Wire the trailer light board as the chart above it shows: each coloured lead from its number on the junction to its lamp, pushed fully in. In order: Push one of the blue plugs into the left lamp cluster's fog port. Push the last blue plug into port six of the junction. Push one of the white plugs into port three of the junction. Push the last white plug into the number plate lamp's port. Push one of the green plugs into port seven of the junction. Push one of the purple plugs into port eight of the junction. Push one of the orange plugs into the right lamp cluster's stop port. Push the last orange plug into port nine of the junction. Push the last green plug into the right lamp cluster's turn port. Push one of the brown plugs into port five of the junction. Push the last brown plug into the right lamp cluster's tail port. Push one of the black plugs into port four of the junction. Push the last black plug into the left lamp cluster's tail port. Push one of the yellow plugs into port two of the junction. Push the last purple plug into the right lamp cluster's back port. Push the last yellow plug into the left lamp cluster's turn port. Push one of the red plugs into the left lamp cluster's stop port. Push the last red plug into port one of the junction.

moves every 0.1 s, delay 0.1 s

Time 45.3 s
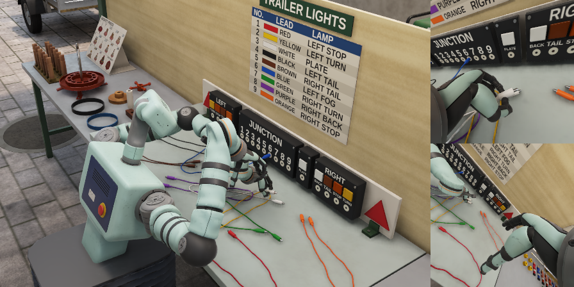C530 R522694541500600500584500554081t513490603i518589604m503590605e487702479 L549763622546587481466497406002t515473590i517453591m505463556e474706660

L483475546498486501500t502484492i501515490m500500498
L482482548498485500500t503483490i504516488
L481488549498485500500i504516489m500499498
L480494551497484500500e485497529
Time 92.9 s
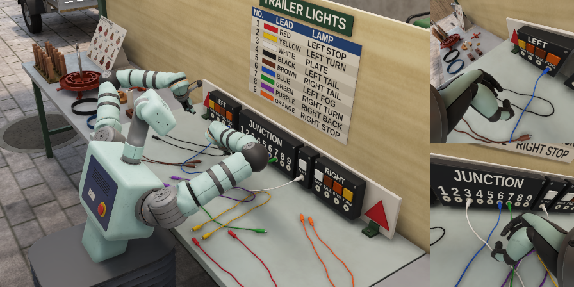C530 R515752668478585548598518513007t515526590i515553591m506537562e529697576 L476731719544590492538474411012t515478590i514443591m505463562e393692714

R473499496500482498500
R473498497501481498500
R474499497501481498500
R473500496501481498500
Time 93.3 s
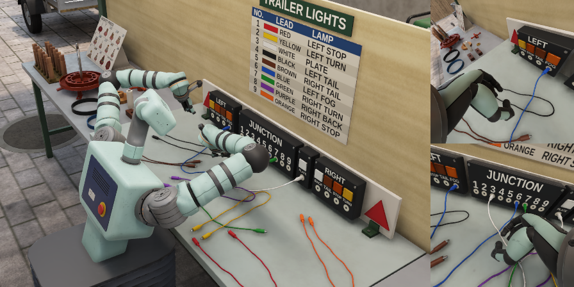C530 R503753667470586541591513540007t515526590i515553591m506537562e530698575 L476731719544590492538474411012t515478590i514443591m505463562e393692714

R473500496501481498500
R473500497501481498500
R472501497502481498500
R473503496502481499500
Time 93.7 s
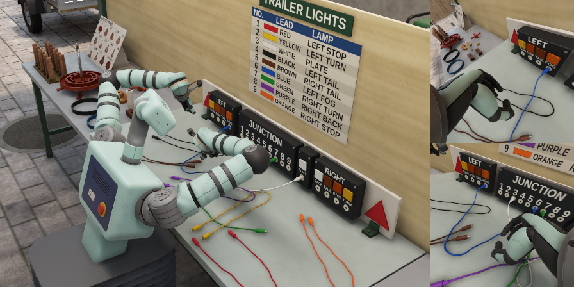C530 R491753666462587532576509565007t515526590i515553591m506537562e530699575 L476731719544590492538474411012t515478590i514443591m505463562e393692714

R473504496502481499500
R473504497502482499500
R474505497502482499500
R475509498502481499500
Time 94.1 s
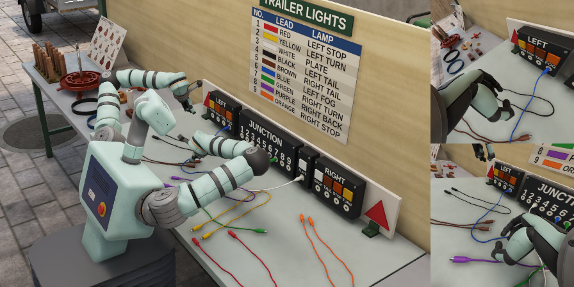C530 R479755664456587523555506584007t515526590i515553591m506537562e530702577 L476731719544590492538474411012t515478590i514443591m505463562e393692714

R477512499503481499500
R482515499503483499500
R487516500502486499500
R491512500501490499500
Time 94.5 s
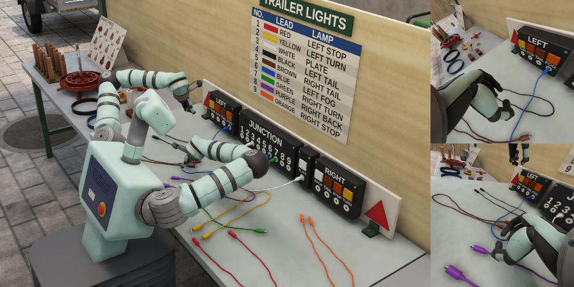C530 R469761664453587513529501596007t515526590i515553591m506537562e531708581 L476731719544590492538474411012t515478590i514443591m505463562e393692714

R494506500501494500500
R497502499
hold
hold
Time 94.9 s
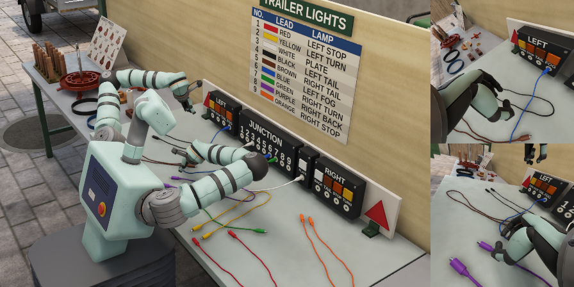C530 R466765665453588509519500598007t515526590i515553591m506537562e530711583 L476731719544590492538474411012t515478590i514443591m505463562e393692714

hold
hold
R498501499t499497500i499503500
R495504500
R490510501500501500500
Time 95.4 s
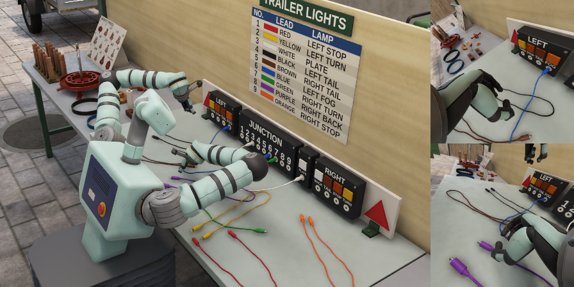C530 R465766665453588509519500598009t515524590i515554592m506537562e530711583 L476731719544590492538474411012t515478590i514443591m505463562e393692714

R487515501
R488518501500501500500
R492520500
R496519499
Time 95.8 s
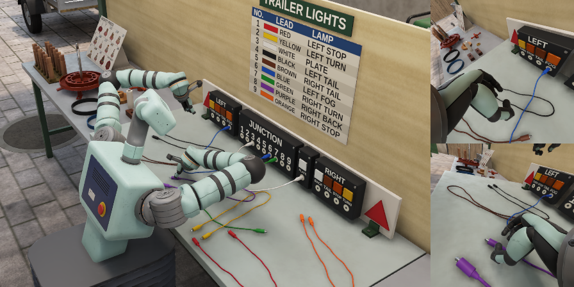C530 R461772666453588510520500598011t514523590i514556592m506537562e529717588 L476731719544590492538474411012t515478590i514443591m505463562e393692714

R499515498
R499510498
R499505499
hold
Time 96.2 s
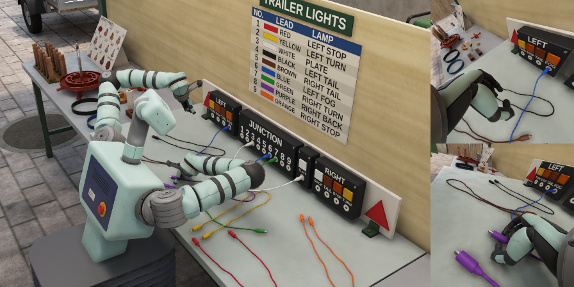C530 R460780666453587510520500598011t514523590i514556591m506537561e529723589 L476731719544590492538474411012t515478590i514443591m505463562e393692714

Rt500500501m500500501
hold
hold
Ri500501501m499500502
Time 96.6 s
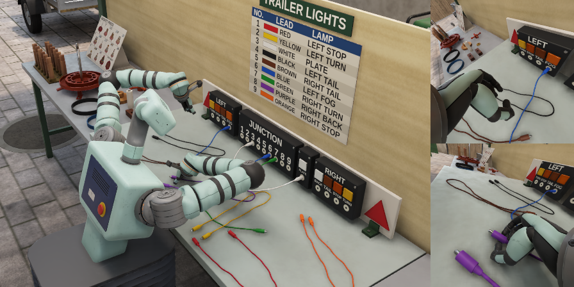C530 R460780666453588510520500598011t514523590i514556591m506537562e529723589 L476731719544590492538474411012t515478590i514443591m505463562e393692714

R499502499t500502501i500498501m499500501
Rt500504501i500496501m500500501
hold
Rt500504500i501495500
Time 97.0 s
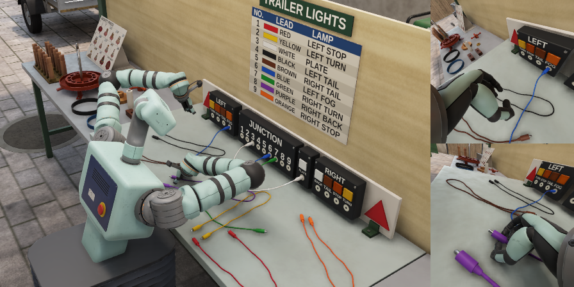C530 R460780666453588510520500598008t515524590i515554591m505537562e529723589 L476731719544590492538474411012t515478590i514443591m505463562e393692714

Ri500495500
Ri500495500
Rt499500499i500498499
Rt500507496i502492496m500500498
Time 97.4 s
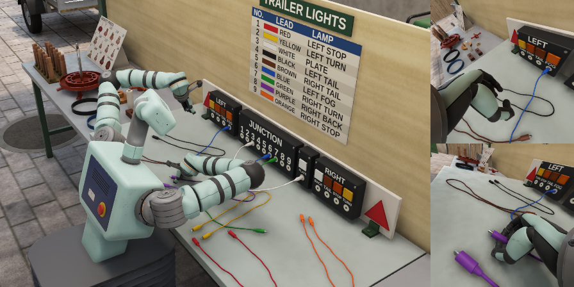C530 R460780666453588510520500598004t515527590i515550591m505537562e529723589 L476731719544590492538474411012t515478590i514443591m505463562e393692714

Rt501514492i503487491m500500497
Rt501516492i503485491
Rt501516492i502485492m500500497
Rt501516493
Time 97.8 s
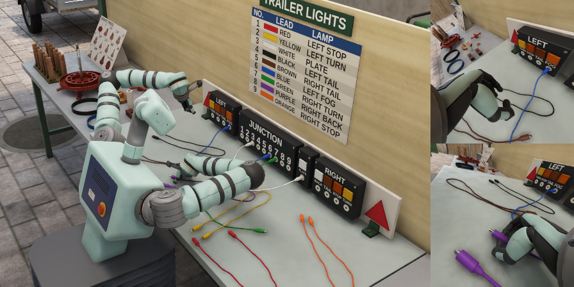C530 R460780666453588510520500598001t516528588i516547589m506537559e529723590 L476731719544590492538474411012t515478590i514443591m505463562e393692714

Rt501517492m500500497
Ri502486492
hold
R500500499500501500500i502486491m500500498
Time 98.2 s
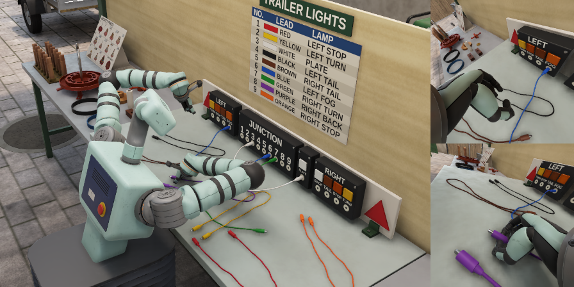C530 R460780666453588510520500598001t515528589i516547590m506537556e529723590 L476731719544590492538474411012t515478590i514443591m505463562e393692714

R503496498500503500500
R506490497499505500500
R511480496499509501500t502515492i502487492m500501498
R516472495499514501500t502510495i501491495
